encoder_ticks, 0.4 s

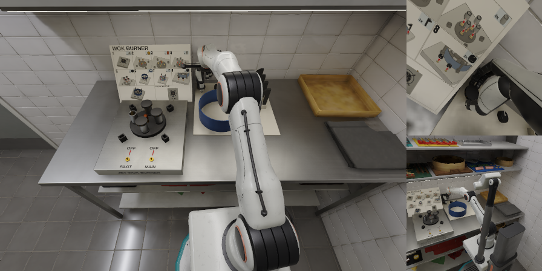R joints -5 53 58 -15 37 -1, 896 78 48, 0 0 -100, 100 0 0, 43, tips 21 32 177, 35 96 179, 9 97 178, -14 58 84, -30 58 76. Torso joints 512. Base. Camera 18 150 711, 60 -6 -80, -10 -100 0
1996,2651,2713,1882,2465,2033,43,21,32,177,35,96,179,9,97,178,-14,58,84,-30,58,76,512,0,0,2048

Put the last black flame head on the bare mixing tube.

1975,2535,2762,1778,2574,2126,29,23,49,173,33,85,176,8,92,176,-15,60,79,-30,58,73,512,0,0,2048
